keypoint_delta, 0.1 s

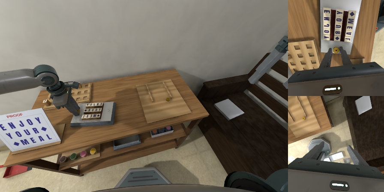R 448 258 287, 0 100 0, 97 0 -23, 100. L -391 535 344, 0 100 0, 30 0 -96, 34. Base. Camera 591, 0 76 65, 100 0 0

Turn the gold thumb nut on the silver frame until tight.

L500501500497499511504499488 B500500500
